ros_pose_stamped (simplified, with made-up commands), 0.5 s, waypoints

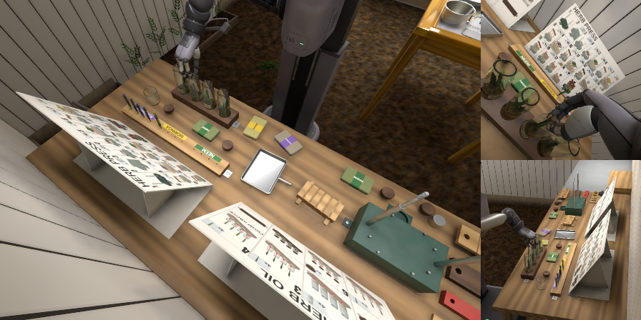R 457 -192 141, 0 0 -100, 100 0 0, 12, tips 14 27 105, 20 49 105, 6 53 106, -8 35 51. Base. Camera 863 277 652, -40 -28 -87, -58 82 0
pose: {position: {x: 0.4574, y: -0.1920, z: 0.1406}, orientation: {x: -0.707, y: -0.707, z: -0.001, w: 0.001}}
gripper: {position: 0.0117}
thumb: {thumb_x: 0.0136, thumb_y: 0.0268, thumb_z: 0.1049}
index: {index_x: 0.0202, index_y: 0.0493, index_z: 0.1054}
middle: {middle_x: 0.0057, middle_y: 0.0528, middle_z: 0.1060}
ring: {ring_x: -0.0082, ring_y: 0.0348, ring_z: 0.0512}
base: {forward: 0.0000, left: 0.0000, turn_left: 0.000}

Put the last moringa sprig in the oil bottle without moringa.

pose: {position: {x: 0.4575, y: -0.1920, z: 0.1405}, orientation: {x: -0.707, y: -0.707, z: -0.001, w: 0.001}}
gripper: {position: 0.0212}
thumb: {thumb_x: 0.0129, thumb_y: 0.0222, thumb_z: 0.1049}
index: {index_x: 0.0202, index_y: 0.0560, index_z: 0.1055}
middle: {middle_x: 0.0057, middle_y: 0.0567, middle_z: 0.1060}
ring: {ring_x: -0.0082, ring_y: 0.0335, ring_z: 0.0553}
base: {forward: 0.0000, left: 0.0001, turn_left: 0.000}
